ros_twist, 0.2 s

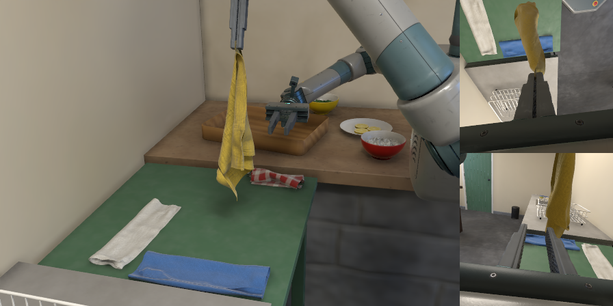R 475 -164 228, 0 100 -4, 100 0 0, 34. L 531 38 504, -1 38 -92, -100 -2 0, 2. Base. Camera 241 1066 694, 27 -88 -39, -96 -28 -4

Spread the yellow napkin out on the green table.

right_twist: {linear: {x: -0.001, y: 0.002, z: 0.001}, angular: {x: 0.00, y: 0.00, z: 0.00}}
right_gripper: {position: 0.034}
left_twist: {linear: {x: -0.099, y: 0.110, z: 0.010}, angular: {x: 0.43, y: 0.01, z: -0.05}}
left_gripper: {position: 0.000}
cmd_vel: {linear: {x: 0.000, y: 0.000}, angular: {z: 0.00}}
